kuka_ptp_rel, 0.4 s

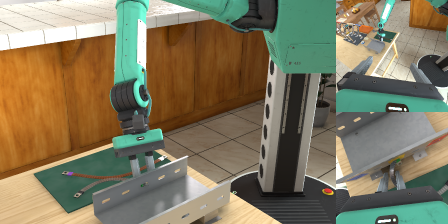R joints -50 123 5 87 -29 22 134, 617 -560 14, 43 19 -89, 39 -92 -1, 21. L joints 83 21 -45 83 -67 89 -61, 596 -4 401, -20 -78 -59, -82 46 -34, 110. Torso joints 530. Camera 1400 -510 526, -92 0 -39, 0 100 0

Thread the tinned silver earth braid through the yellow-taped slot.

R: PTP_REL {A1 -0.09, A2 -0.27, A3 0.20, A4 0.03, A5 0.04, A6 -0.35, A7 -0.20}
R: GRIP(0.4)
